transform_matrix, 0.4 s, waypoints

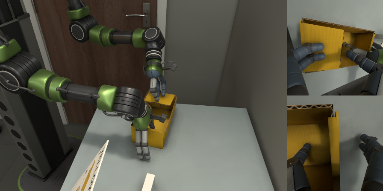R 590 -68 841, 22 -1 -98, 18 -98 5, 115, tips 0 -67 145, 12 65 147, -12 66 147. L 567 77 925, 31 -28 -91, 14 -93 34, 43, tips 0 31 129, 12 -30 131, -12 -28 130. Base. Camera 818 -578 1476, -35 72 -61, 90 43 -1
right matrix: 0.958 0.181 0.222 0.590 0.188 -0.982 -0.010 -0.068 0.216 0.051 -0.975 0.841; gripper: 0.115; thumb: 0.000 -0.067 0.145; index: 0.012 0.065 0.147; middle: -0.012 0.066 0.147
left matrix: 0.941 0.140 0.307 0.567 0.231 -0.931 -0.283 0.077 0.246 0.337 -0.909 0.925; gripper: 0.043; thumb: 0.000 0.031 0.129; index: 0.012 -0.030 0.131; middle: -0.012 -0.028 0.130
base: 0.000 0.000 0.000

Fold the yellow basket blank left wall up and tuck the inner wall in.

right matrix: 0.960 0.170 0.222 0.587 0.192 -0.978 -0.082 -0.070 0.203 0.122 -0.972 0.825; gripper: 0.100; thumb: 0.000 -0.060 0.148; index: 0.012 0.066 0.147
left matrix: 0.938 0.137 0.318 0.557 0.273 -0.858 -0.436 0.153 0.214 0.496 -0.842 0.956; gripper: 0.044; middle: -0.012 -0.029 0.130
